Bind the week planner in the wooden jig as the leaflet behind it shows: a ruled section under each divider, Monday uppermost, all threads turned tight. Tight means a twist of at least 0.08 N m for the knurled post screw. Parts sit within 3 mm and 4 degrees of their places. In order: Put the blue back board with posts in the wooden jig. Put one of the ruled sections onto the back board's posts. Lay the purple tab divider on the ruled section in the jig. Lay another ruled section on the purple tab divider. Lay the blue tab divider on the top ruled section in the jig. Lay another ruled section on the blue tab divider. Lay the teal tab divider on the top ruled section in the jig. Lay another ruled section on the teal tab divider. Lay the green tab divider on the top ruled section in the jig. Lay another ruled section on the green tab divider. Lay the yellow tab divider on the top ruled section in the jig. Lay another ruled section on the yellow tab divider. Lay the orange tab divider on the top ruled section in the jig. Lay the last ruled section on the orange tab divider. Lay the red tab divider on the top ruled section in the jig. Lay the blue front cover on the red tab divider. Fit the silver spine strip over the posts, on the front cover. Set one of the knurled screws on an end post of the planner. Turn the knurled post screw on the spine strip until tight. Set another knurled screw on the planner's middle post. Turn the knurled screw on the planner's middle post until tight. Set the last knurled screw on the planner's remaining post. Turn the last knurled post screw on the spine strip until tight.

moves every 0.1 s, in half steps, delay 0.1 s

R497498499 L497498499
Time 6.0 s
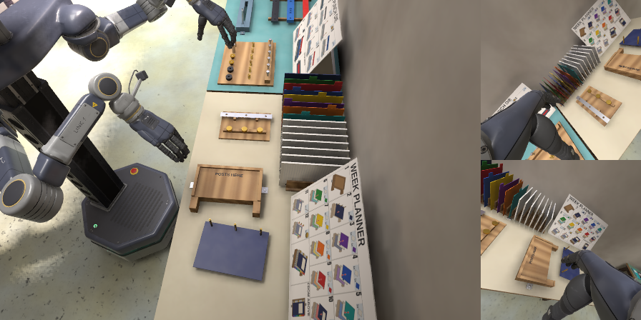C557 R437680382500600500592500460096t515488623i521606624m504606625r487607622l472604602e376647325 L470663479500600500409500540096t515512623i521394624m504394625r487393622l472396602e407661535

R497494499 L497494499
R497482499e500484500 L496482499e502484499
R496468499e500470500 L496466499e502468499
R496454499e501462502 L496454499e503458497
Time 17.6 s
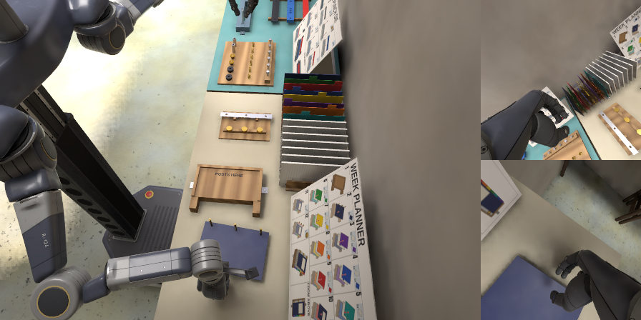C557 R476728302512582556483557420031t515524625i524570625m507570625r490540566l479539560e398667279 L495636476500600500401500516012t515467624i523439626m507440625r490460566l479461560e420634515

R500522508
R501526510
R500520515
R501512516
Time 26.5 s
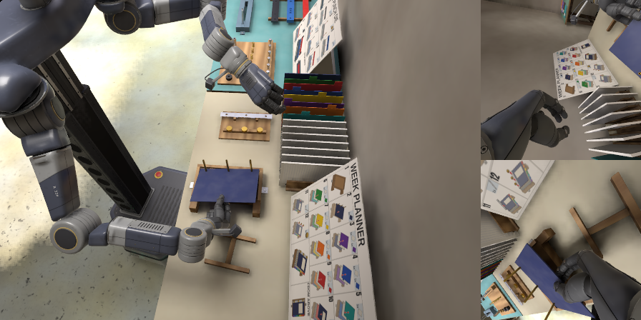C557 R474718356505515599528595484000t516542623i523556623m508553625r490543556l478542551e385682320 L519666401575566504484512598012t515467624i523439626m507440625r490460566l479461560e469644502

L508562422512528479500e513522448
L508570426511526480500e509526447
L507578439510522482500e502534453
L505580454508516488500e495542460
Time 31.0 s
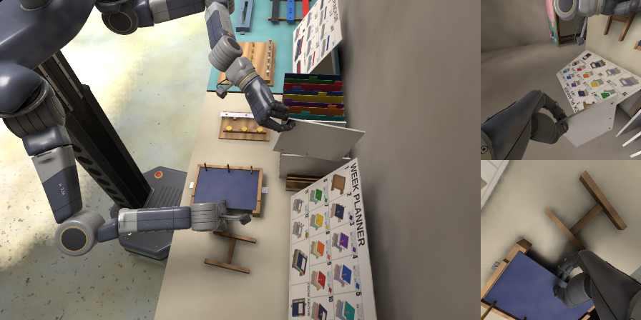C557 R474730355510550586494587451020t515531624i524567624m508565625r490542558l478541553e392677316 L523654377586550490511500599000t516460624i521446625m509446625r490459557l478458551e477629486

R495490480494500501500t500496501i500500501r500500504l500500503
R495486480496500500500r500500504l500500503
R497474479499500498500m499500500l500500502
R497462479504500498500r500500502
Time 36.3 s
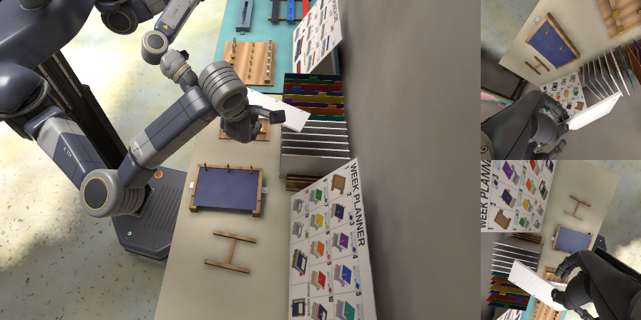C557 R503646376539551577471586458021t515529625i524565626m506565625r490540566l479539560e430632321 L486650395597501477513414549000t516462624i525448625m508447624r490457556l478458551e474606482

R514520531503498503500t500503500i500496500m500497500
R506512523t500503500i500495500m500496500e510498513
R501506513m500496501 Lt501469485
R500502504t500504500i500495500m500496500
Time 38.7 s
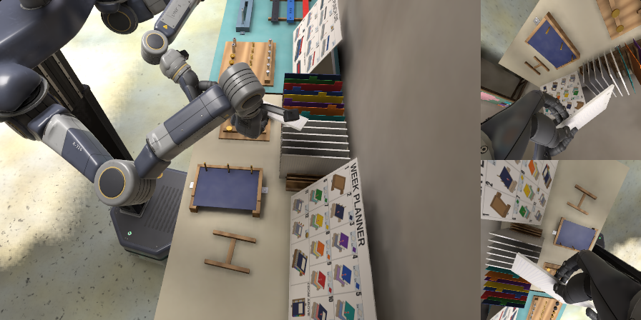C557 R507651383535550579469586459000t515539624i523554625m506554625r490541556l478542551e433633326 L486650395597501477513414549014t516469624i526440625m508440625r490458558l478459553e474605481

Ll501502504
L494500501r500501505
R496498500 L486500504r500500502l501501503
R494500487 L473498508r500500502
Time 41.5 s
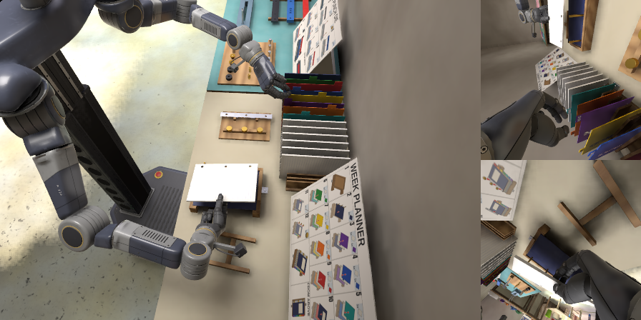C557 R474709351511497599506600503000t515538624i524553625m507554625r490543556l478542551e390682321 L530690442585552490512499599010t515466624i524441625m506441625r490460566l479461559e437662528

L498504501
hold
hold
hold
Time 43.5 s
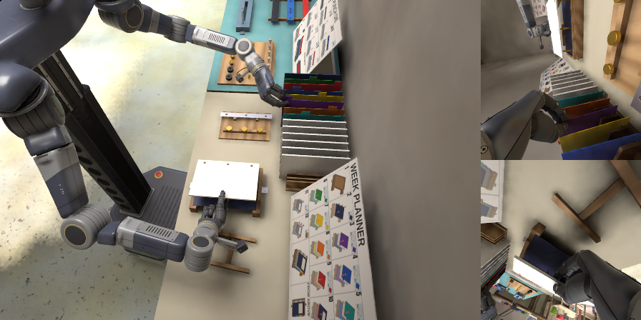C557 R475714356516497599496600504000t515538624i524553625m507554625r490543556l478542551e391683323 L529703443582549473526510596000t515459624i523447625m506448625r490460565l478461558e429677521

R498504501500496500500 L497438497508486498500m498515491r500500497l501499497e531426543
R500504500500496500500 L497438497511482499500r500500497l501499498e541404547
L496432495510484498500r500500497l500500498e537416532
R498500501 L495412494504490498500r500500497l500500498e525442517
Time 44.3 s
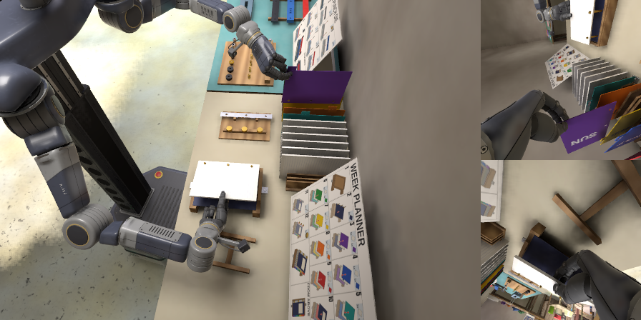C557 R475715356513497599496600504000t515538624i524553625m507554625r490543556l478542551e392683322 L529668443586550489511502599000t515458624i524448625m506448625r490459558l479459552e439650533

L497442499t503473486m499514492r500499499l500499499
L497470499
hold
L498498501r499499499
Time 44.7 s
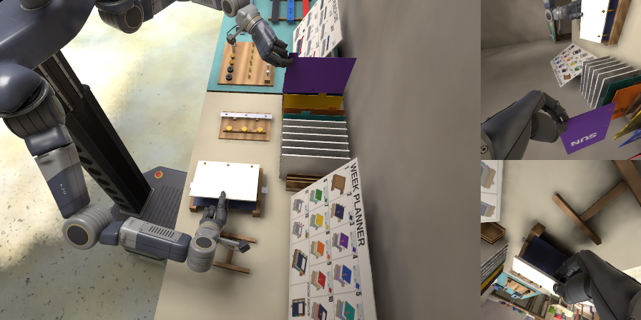C557 R475715356513497599496600504000t515538624i524553625m507554625r490543556l478542551e392683322 L529658443586550489511502599000t515458623i524448625m505448625r490458557l478458551e442643533

hold
R498500501497500499500 L497498499502500499500
R498506501491498500500t503522491m499493497 L491498495505502497500
R498514501484498499500 L483496486509504496500
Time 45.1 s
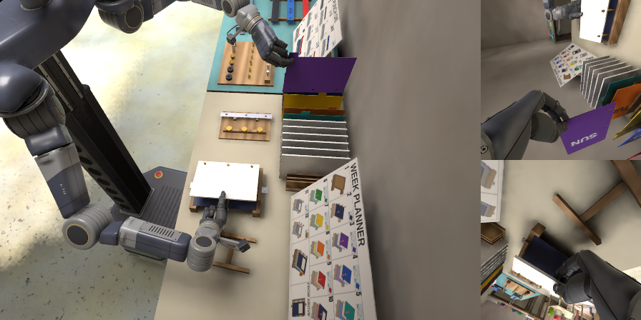C557 R475715356513499599496600502000t515538624i524553625m506554625r490543556l478542551e392683322 L529658443586550489511501599000t515458623i524448625m505448625r490458556l478458551e442642533

R498522501475498498500 L475494474515506493500
R497524503469498499500t502515495i498493497m500495498 L466494465520508491500
R499518503464498499500t500503499i499498499m500499499 L462494460524508489500e525466488
R498508501463498501500t500499500i500501500m500501500 L459494459524510489500e529464482
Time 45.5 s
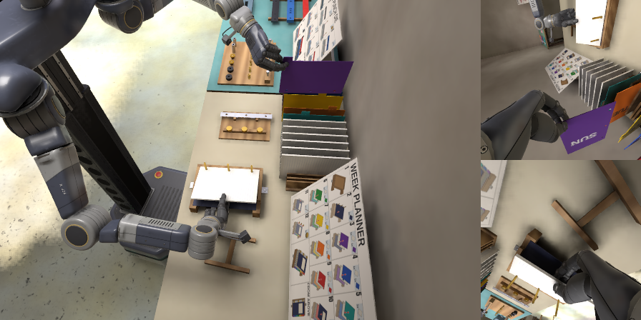C557 R475721357511519598497598482000t516538624i524553626m506554625r490543556l478542551e391683322 L524657437588547491516488598000t515458623i524448625m505448625r490458556l478458551e444638533

R498502501462500504500t500497500i500502500m500502500 L459494459524510489500e532464479
R497502499462500504500t500496500i500503500m500503500 L462494460524510491500
R498502490466500502500t500496500i500503500m500504500 L462492460524508491500
R496504482472500502500t500498500i500503500e509478487 L460492461524508489500
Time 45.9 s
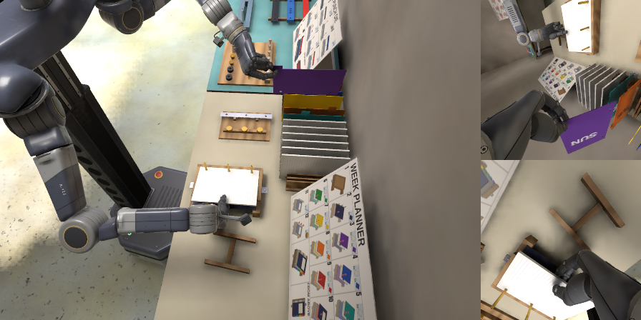C557 R475723356510545589495589455007t515535624i524557626m506557625r490543556l478542551e392680319 L516655428591541493522469593000t515458623i524448625m505448625r490458556l478458551e451630529

R495506476481500502500 L459492459524510489500
R495502469t500496500i500507499m500504500r500499502l500499501 L461492458524510489500
R494488463t500491500i500512499m500509500r500496503l500500503 L462494460524510489500
R499464465502504499500t500492500i499509500r500499505l500499503 L460494461524510491500
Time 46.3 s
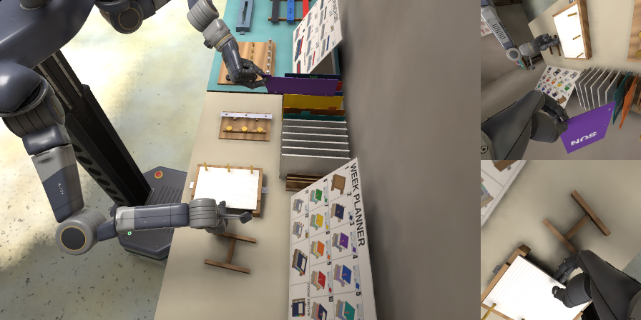C557 R474724350510555583494583445016t515531624i525562625m506562625r490542557l478541552e392677317 L508654419593535493524451584000t515458623i524448625m505448625r490458556l478458551e459623521

R507432481502508499500r500499503l501498506 L460492461524508491500t503473487i496514494r500499500
R513406500502512499500m500502500r500501505e519468480 L460492461524508489500
R520396515502514499500i500499500l500500503e530462480 L463494462524510489500
R523396522503514501500r500501503l500500502e537462485 L463494462524510489500e530478431
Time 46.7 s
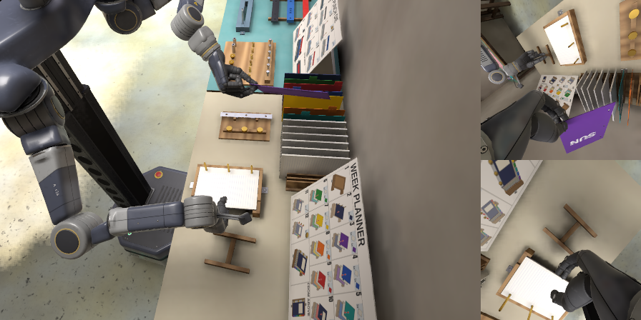C557 R477708347516554583490584447029t515525624i524569625m506569625r490541563l479539558e393673313 L500652410595529493525435572000t515458624i524448625m505448625r490457556l478458551e466614509

R525396526503516501500r500500502e542462492 L463492462524510489500e530490427
R526396528502516499500e543458493 L461492463524508491500e524482423
R527398530502516499500r500499501e547456496 L461494463524508491500
R526398532502516499500r500499501e550452499 L463494462522508490500
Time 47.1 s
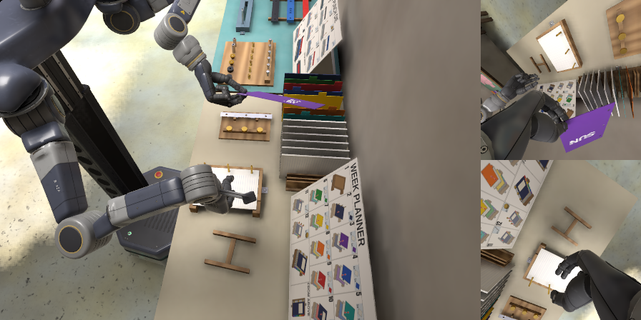C557 R483686352526553581484585449029t515525624i524569625m506569625r490541565l478539559e402664311 L492651402597524491525421556000t515459624i524448625m505448625r490457556l478458551e472609493

R527398534502516499500e550440499 L466494469520508491500
R528400538502516499500e547426496 L475494479515506493500
R531402539502516499500e547424502 L486496489507504497500
R533404542502514499500e551432514 L494498496504502498500
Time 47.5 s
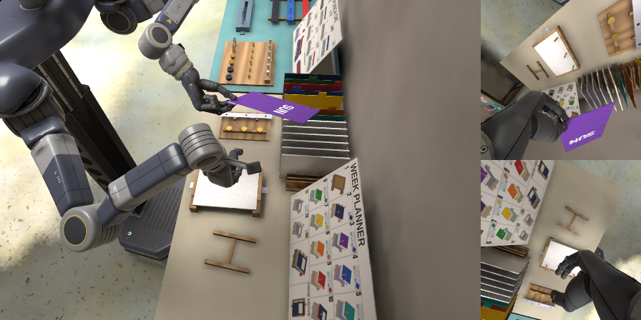C557 R490664359536553577478585452029t515525624i524569625m506569625r490540566l478539559e412651310 L486650395597519488523413544000t515459624i524448625m505448625r490457556l478458551e474603479

R535406548502514499500e553436524
R533416549502514499500e547430525
R528438542502510499500e533434520
R520462533501506497500
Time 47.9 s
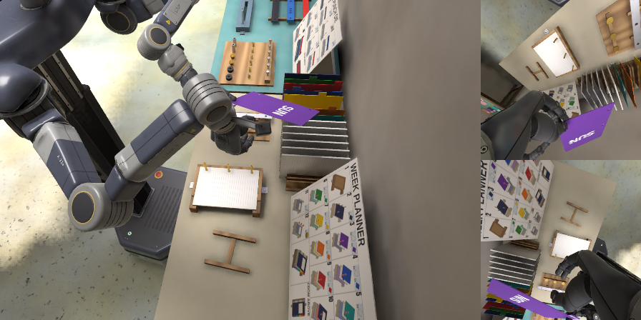C557 R498645369543552574473585456029t515525624i524569625m506569625r490540566l478539559e423635314 L486650395597519488522413543000t515459624i524448625m505448625r490457556l478458551e474603477

R508482518
hold
hold
Lt502473486
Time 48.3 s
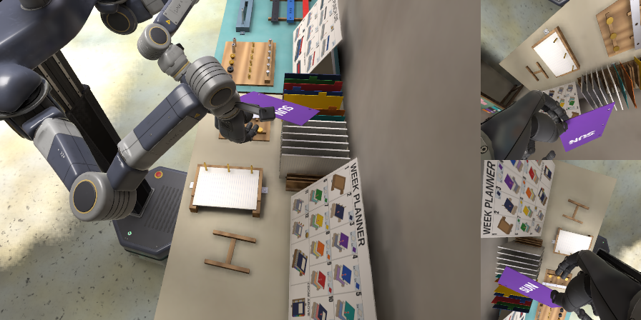C557 R500642372545551573473586456029t515525624i524569625m506569625r490540566l478539559e426630316 L486650395597519488522413543000t515459624i524448625m505448625r490457556l478458551e474603477

hold
hold
R504502509498498496500
R510506517498498492500t500504500i500496500m500496500
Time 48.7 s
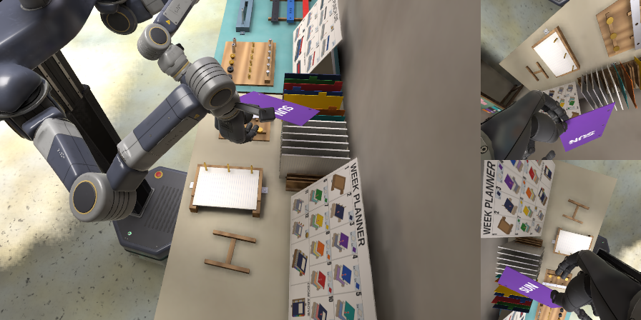C557 R501642372545551573473586456029t515525624i524569625m506569625r490540566l478539559e425630316 L486650395597519488522413543000t514459623i523448625m505448625r490457556l478458551e474603477

R517510527497498488500t500505500i500495500m500495500
R521514532497498488500t500505500i500495500m500495500
R520514530498498492500t500504500i500496500m500496500
R516512526500500496500t500504499i500498499m500498499
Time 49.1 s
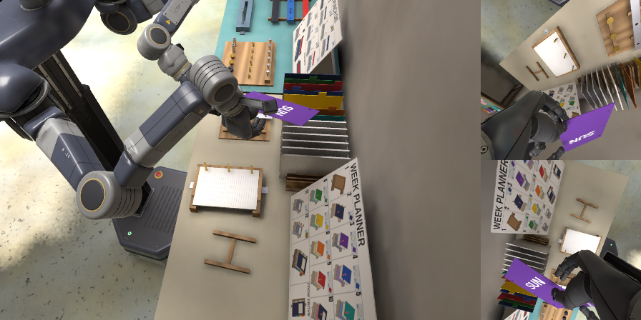C557 R505645377548549573481587454019t515530624i524563625m506564625r490540566l478539559e427632318 L486650395597519488523413543000t514459623i523448625m505448625r490457556l478458551e474603477

R508508516t500502500i500497500m500497500
R502504510t500504500i500496500m500495500
hold
Rt500504500i500495500m500495500
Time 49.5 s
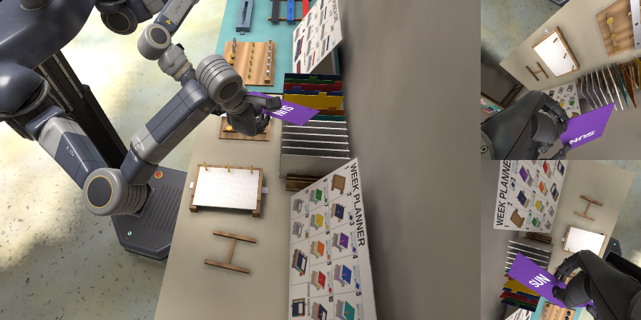C557 R507646380548548573482587454011t515534624i524559625m506559625r490540566l478539559e429633320 L486650395597519488523413543000t514459623i523448625m505448625r490457556l478458551e474603477

Rt500504500i500495500m500495500
Rt500504500i500495500m500495500
Rt499504500i500495500m500495500
Rt499504500i500496500
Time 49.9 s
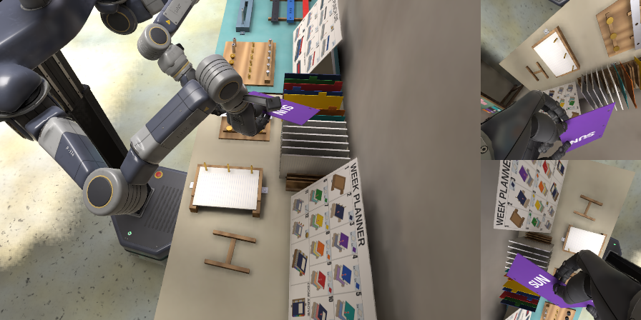C557 R507646380548548573482587454001t516538624i524554626m506553626r490540566l478539559e429633321 L486650395597519488522413543000t514459623i523448625m505448625r490457556l478458551e474603477

Rt500503499i499498499m500498499 Le504510498
Rt501511495i498495497m499495496r500500498l501500498 L496498502t501479491i497511495m500511494
Rt502519492i498492496m499491495r500500497 L494498501t500493497i499504498m500504498e504512498
R498500501t502520492i498491496m499491495r500500497l501500497 L490498502t500501500i500499500m500499500
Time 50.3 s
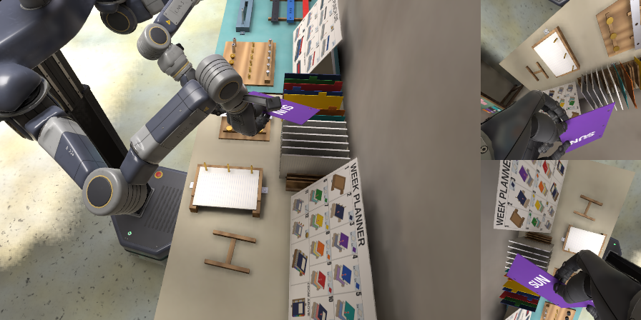C557 R507646380548548573482587454000t515540624i523552625m506552625r490540565l479539558e429633320 L486649395597519488522413543000t514459624i523448625m504448625r490457556l478458551e474604477

R497500495r500500497 L476496505t500502500i501498500m500498500
R494500483r500500497l500500498 L461492507t500502500i500496500m500497500
R485506458502498499500m499491495r500500497l500500498e475506474 L460490505495498503500t501503500i500496500m500496500
R478516433506494499500r500500497l500500498 L473490499487494506500t501505500i500494500m501493500r500501502l501502502
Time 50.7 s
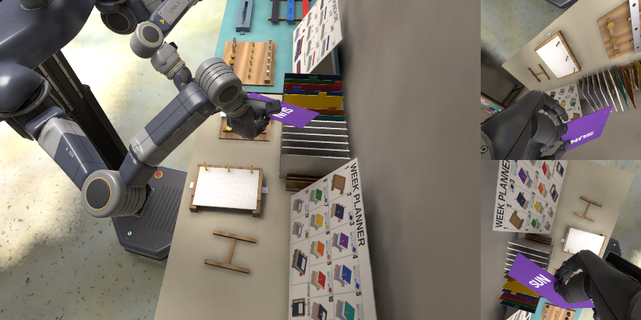C557 R507647378548548573482587454000t515540624i524552625m506552625r490540561l479539555e428634320 L480649396597519488523413544002t514462624i523445625m505445625r490457556l478458551e474604476

R468532416510490498500 L506496493480490509500t501505501i500495501r500502506l501503503
R460546413513486499500t503518492r500501497l500501498 L536504488472488511500r500501504l500502506
R455558422514484498500 L551510487468488512500
R451568432517482499500e431564474 L555516490466488513500m501500500r500500502l501500503
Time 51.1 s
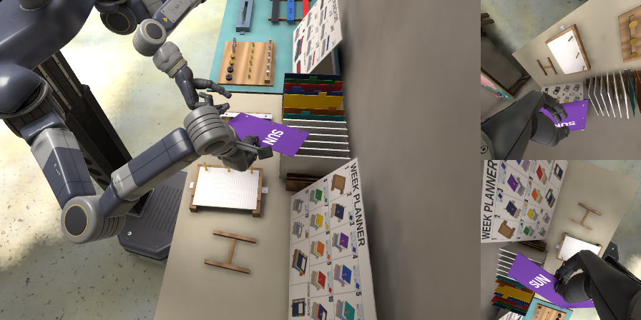C557 R499655360542542580486591460000t515540624i524552625m506552625r490540558l479540553e417642311 L484649394597525491525424560013t515467625i523439626m506439625r490459561l478461556e475608478

R447574443519480498500r499501499l500501499e433564484 L555520490466488513500l501500502
R447580452521480497500e438566495 L554524488468488512500r500500502
R447588461521480497500 L554528488468488512500r500500502l500500502
R448592469521478497500r500502499l500501499 L554532488466488513500r500500502
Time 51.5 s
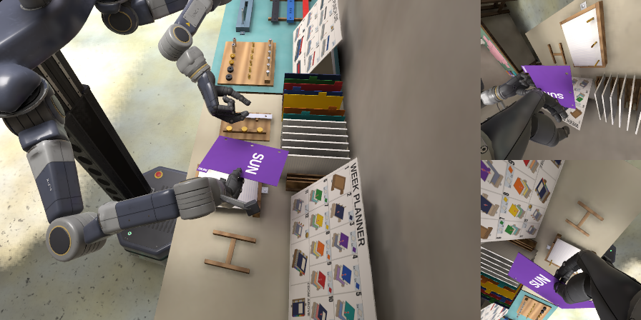C557 R488671348531528591493596473000t515540623i524552625m506552625r490541557l478541552e402657307 L496654391594533494525443578013t515467625i523439626m506439625r490459563l479461559e476619486

R452596482519478498500e480532509 L555536490466488513500e496564524
R455598494517480499500e471548522 L555542490466488513500r500501501e491566519
R461600507514486498500e479558532 L555548490466488513500r500501501e490574516
R470598520513488499500e487550530 L555556490466488513500e485582511
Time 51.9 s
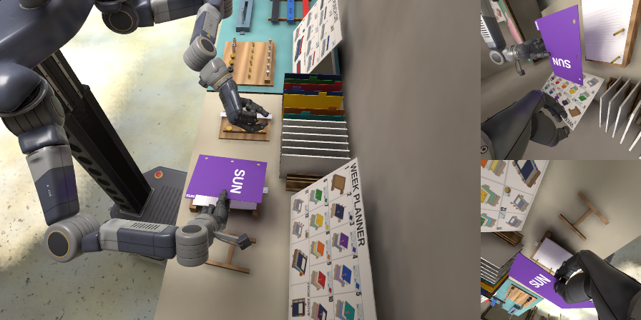C557 R477692345517513598498599487000t515540623i524552625m506552625r490543556l478542551e393669311 L508663388591541494521467592013t515467625i523439626m506439625r490459565l478461560e475633491

R483582525508490498500e496530524 L552564489468488512500r500500501e480584505
R492564526 L549576491470488512500e474588501
R496540520500498500500 L542584492474490510500
R499520512 L532586494479494507500
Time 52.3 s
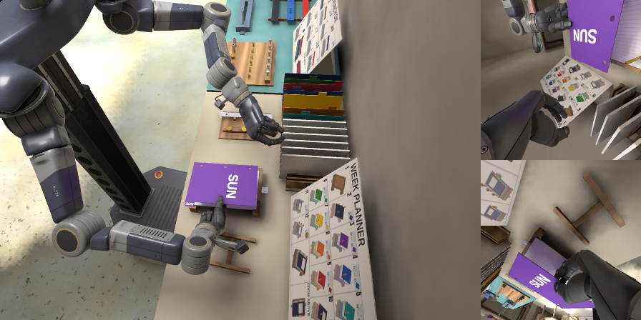C557 R474709349511508599499600492000t515540623i524552625m506552625r490543556l478542551e391677316 L520679386587548492514491599013t515467625i523439626m506439625r490460566l478461560e471652492

R498506505 L516568497486496504500
L506544499
L500518500
L498504501498500501500
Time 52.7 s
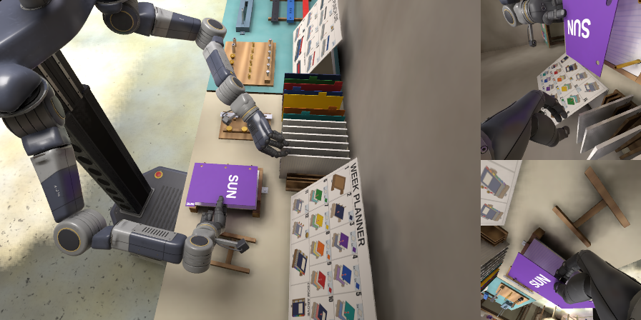C557 R474710350511508599499600492000t515540623i524552625m506552625r490543556l478542551e391678317 L524692385586550491511499599013t515467625i523439626m506439625r490460566l478461560e465665491

hold
L499498503500500500500
hold
hold
R500502513 L498514501
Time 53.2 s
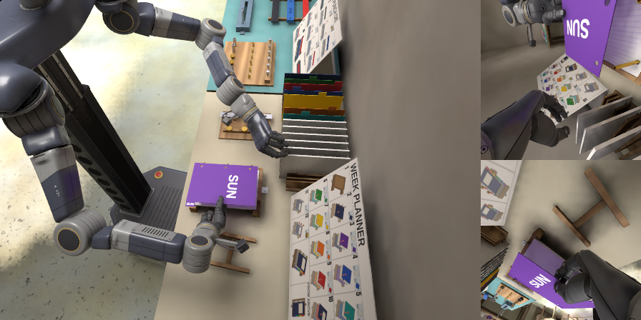C557 R474710350511508599499600492000t515540623i524552625m506552625r490543556l478542551e391678317 L524692385586550490511500599013t515467625i523439626m506439625r490460566l478461560e465665491

R503504525497500499500 L498530501
R503506530497498499500 L498540501
R504506527497498499500 L498542501
R501508517 L499542503
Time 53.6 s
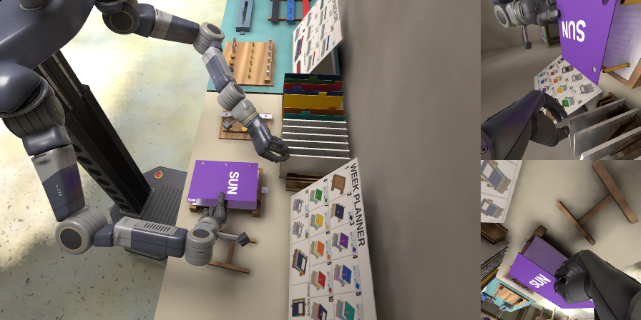C557 R475712355510509599500600491000t515540623i524552625m506552625r490543556l478542551e391679319 L524699384586550490511500599013t515467625i523439626m506439625r490460566l478461560e463669490

R499508507 L498534501t500494500i500505500m500504500
R498510501500498500500 L498518501i500506500m500505500
R498510501 L498504501t500494500i500506500m500505500
R498506501500502500500 L499500503t500494500i500506500m500505500
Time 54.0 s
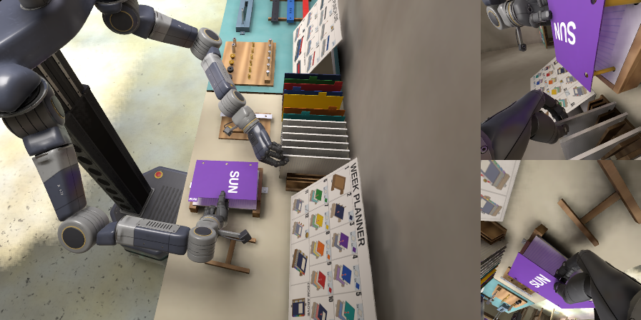C557 R475714356509510599500600490000t515540623i524552625m506552625r490543556l478542551e392680319 L524705384586550490511500599004t515463625i524444626m506443625r490460566l479461560e460673489

R498504501500506500500 Lt500499500i500503500m500505500
R496502502500506500500 L499496503t501492497i499505498m500503498
R496502502500506500500 L498490501t502479492i498509496m499507496r500500498l500499498
R498502501500506500500 L498466501t504469485i497514493m499511493r500500497l501500497
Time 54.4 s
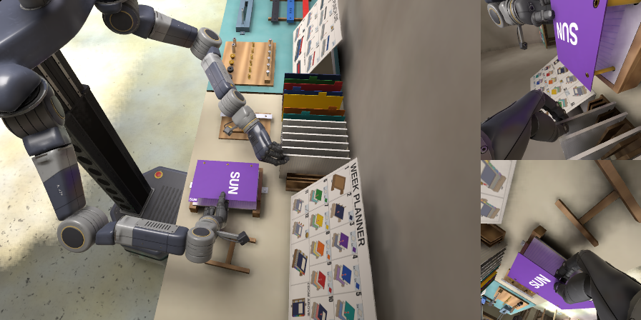C557 R475715356513510599500600490000t515540623i524552625m506552625r490543556l478542551e390681320 L524705385586550491511500599001t515462625i524446626m507446625r490460566l478461560e460673489

R498500501500504500500 L498438501t504467484i496516493m498514492r500500497l501499497
R496500502 L498410501r500500497l501499497
R498502501500496500500 L496392502r500500497e541430508
R498504501 L496386502m504514492r500500497l500500498e539424504
